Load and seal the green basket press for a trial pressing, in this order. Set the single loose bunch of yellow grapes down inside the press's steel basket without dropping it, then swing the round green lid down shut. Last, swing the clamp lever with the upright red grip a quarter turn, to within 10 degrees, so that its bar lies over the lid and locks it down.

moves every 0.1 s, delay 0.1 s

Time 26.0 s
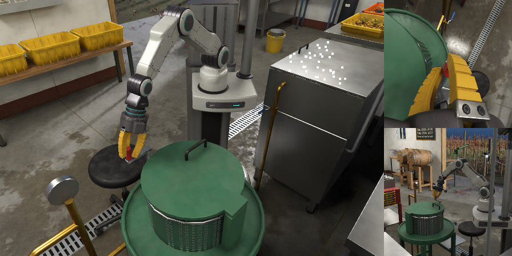C537 R443656420477591466403479510023e488563486

R500500498
R506500494500498500500
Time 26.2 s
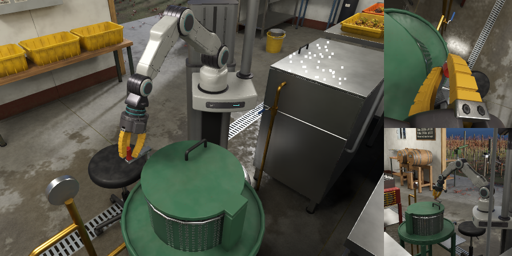C537 R443656420477591466403479510022e488563486

R514500488500496500500
R521500486500495500500
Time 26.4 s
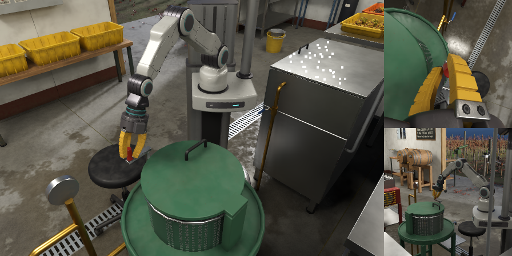C537 R444656419477591466403479510022e488563486

R526500487499495500500
R529500490499496500500
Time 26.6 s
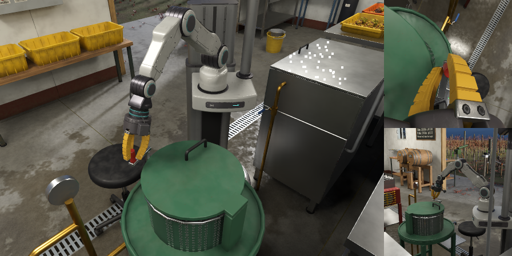C537 R447656417478591465402479506023e490563485

R530500494500496499504
R530499499500496500500
